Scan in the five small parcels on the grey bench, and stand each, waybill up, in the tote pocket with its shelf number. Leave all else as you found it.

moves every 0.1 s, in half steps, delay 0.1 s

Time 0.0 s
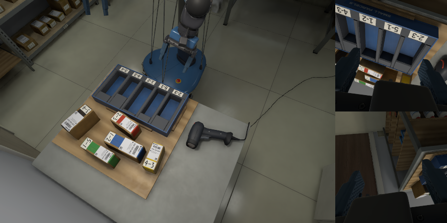C562 R403665475496584446596489476094e455626568 L499653380465590476586521455094e520625470

hold
B501501503
B505505510
B511509519
B516514529
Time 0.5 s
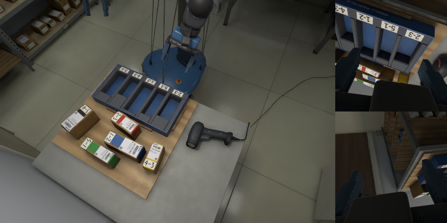C562 R405665469498584446597489479094e453626564 L503652378466590474588521457094e522625468

B520518538
B525522545
B528525553
B531529559
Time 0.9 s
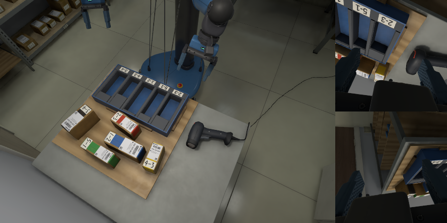C562 R414665437507584446599489495094e448626542 L527653362470590469594521472094e529625457

B533531564
B535533567
B535534569
B536534570
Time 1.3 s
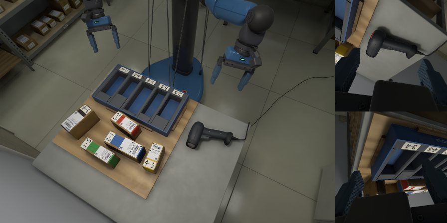C562 R432665404516584448599489513094e446626510 L556653351476590464597521490094e543625443

B536534570
B535533567
B533531564
B531528560
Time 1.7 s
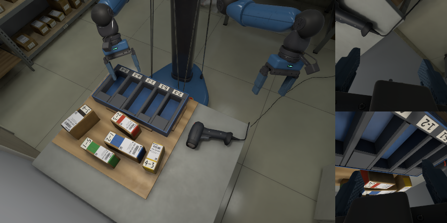C562 R459665370527584453594489533094e450626477 L591653344484590460597521510094e559625432

B528526553
B524522546
B520518539
B516514530
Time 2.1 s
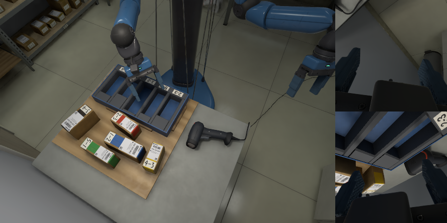C562 R482665350533584458588489547094e457626455 L617654344490590459595522524094e572625426

B511509520
B505504511
hold
hold
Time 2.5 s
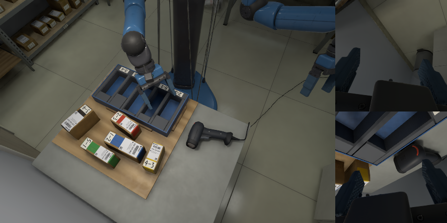C562 R488665346535584459586489550094e460626449 L624653345492590458594522528094e576625425

hold
hold
hold
hold
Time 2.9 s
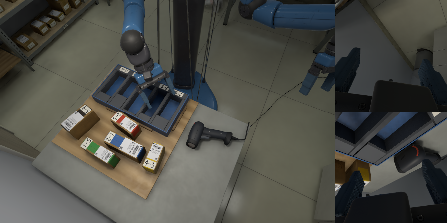C562 R488665346535584459586489550094e460626450 L623653346492590458594521528094e575625425

hold
hold
hold
R486494502499496501460 L483504494499512496470
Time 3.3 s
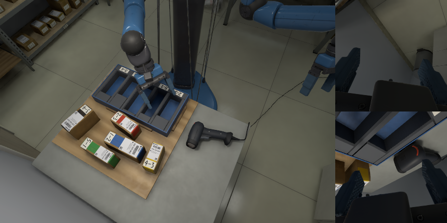C562 R488665346535584459586489550094e460626450 L623653346492590458594521528094e575625425

R471490504494492503460 L469510487498528491500
R460486504487484506460 L462512485498546486500
R455484503481474512500 L461510487497560481500
R455482503477466516460 L462510488495566480500
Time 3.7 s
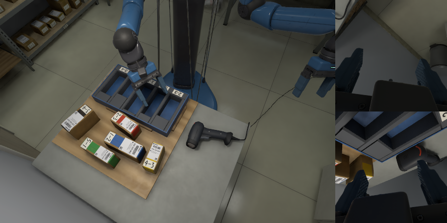C562 R480662347536582456579499561065e460626452 L616656343488591460599511495071e574625425

R456484505475460517460 L465510488492570480500
R459484505474458519460 L467510487491572478500
R460484504471458518463 L467510487491572478500
R459484505471460518500 L467510487491572478500
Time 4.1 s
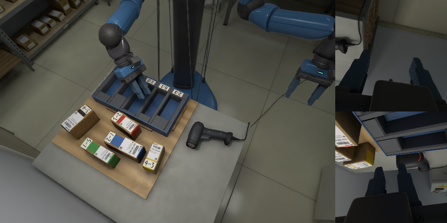C562 R469658348541577450551526582001e461626455 L607658339481591463578491438064e574625424

R457484504471462521500 L467510487490572480500
R459484502469464523500 L465508488487572480500
R460484504469464523500 L467508490487572480500
R460484504469464523500 L468510489487572482500
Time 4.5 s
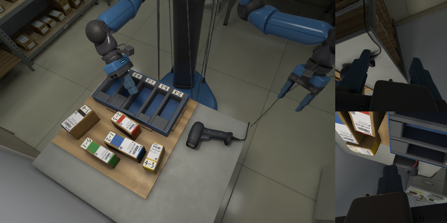C562 R461655349543572445525549584000e462626456 L600660337477591466538477410064e573625423

R460484504468464524500 L467510487487572482500
R460484504468466527500 L467510487484572482500
R462486502468468527500 L467510487484572482500
R462486502468468527500 L468508489484572482500
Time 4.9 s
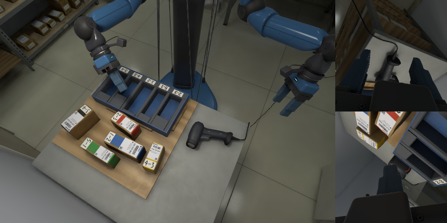C562 R452651350544566439492570571000e463626456 L593663334472591471481465408064e573625421

R462484502468468527500 L467510490482572484500
R462484502468470527500 L465510488481572485500
R460484504466472528500 L467508487482572486500
R462486505465472529500 L467510487482572486500
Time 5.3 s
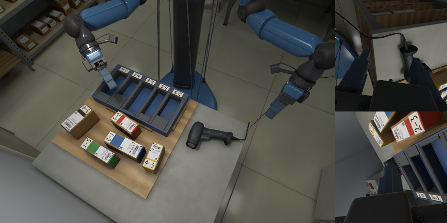C562 R444648351546559434462581546000e462626454 L585665332467591475432459439064e573624419

R463486504466474531500 L467510487481572488500
R464484503466474531500 L465510488479572489500
R464484503466474531500 L467510490479572489500
R463486504464478532500 L468508489479572489500
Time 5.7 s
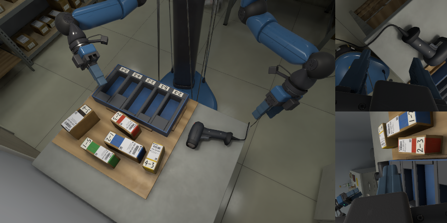C562 R435644352547552429437577514000e461626452 L578667329463591481408461491064e573623415

R463486504466480534500 L468510489478572490500
R464484503466480534500 L467510490478572493500
R464484503466480534500 L467508490478572493500
R464486503464480535500 L468508489479572495500
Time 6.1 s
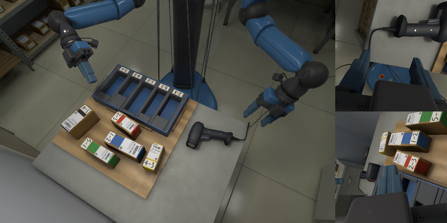C562 R427641352547544423420558484000e460626450 L570670326460591487417470547064e573622411

R464486503464482535500 L465510488479572495500
R464486503467484535500 L465510488478570496500
R464484503466484537500 L467510490477570499500
R466484504466486537500 L468508489479572500500
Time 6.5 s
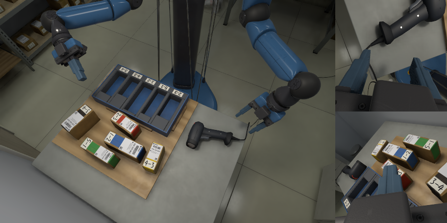C562 R419638353547535419412526461000e456626447 L563672324457590495455484588064e572621405

R464486505467488535500 L467510490480572502500
R463486504472492531500 L465510488481568503500
R464486503478494526500 L465510488484560503500
R467486503485496519500 L467508490489546502500
